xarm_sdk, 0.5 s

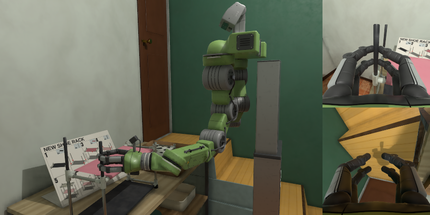R 313 -627 945, 23 -45 -86, 33 87 -36, 24, tips 18 -20 146, 18 20 146, -18 20 146, -18 -21 147. L 388 634 1080, 95 30 0, 30 -95 0, 4, tips 18 9 145, 18 -11 146, -18 -10 146, -18 9 145. Base. Camera -182 1253 1373, 46 -88 -14, -89 -46 -3
right.set_servo_cartesian([313.3, -627.1, 944.5, -157.4, 20.6, 167.5])
right.set_gripper_position(159)
right.move_thumb(18.5, -19.7, 146.5)
right.move_index(18.4, 19.9, 146.4)
right.move_middle(-18.4, 20.1, 146.2)
right.move_ring(-18.4, -20.6, 146.9)
left.set_servo_cartesian([388.0, 634.3, 1080.0, 38.4, -90.0, 159.0])
left.set_gripper_position(25)
left.move_thumb(18.2, 9.2, 144.5)
left.move_index(18.4, -10.5, 145.6)
left.move_middle(-18.4, -10.3, 145.9)
left.move_ring(-18.4, 9.3, 145.1)
base.move(0.0, 0.0, 0.0)

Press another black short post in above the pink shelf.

right.set_servo_cartesian([313.0, -627.4, 944.7, -157.5, 20.6, 167.5])
right.set_gripper_position(160)
right.move_thumb(18.5, -20.0, 146.2)
right.move_index(18.4, 19.8, 146.4)
right.move_middle(-18.4, 20.3, 146.3)
right.move_ring(-18.4, -20.5, 146.9)
left.set_servo_cartesian([386.6, 633.9, 1086.2, -21.7, -89.9, 219.0])
left.set_gripper_position(0)
left.move_thumb(18.6, -22.1, 122.7)
left.move_index(18.4, 34.6, 110.3)
left.move_middle(-18.4, 35.9, 108.7)
left.move_ring(-18.4, -35.4, 108.7)
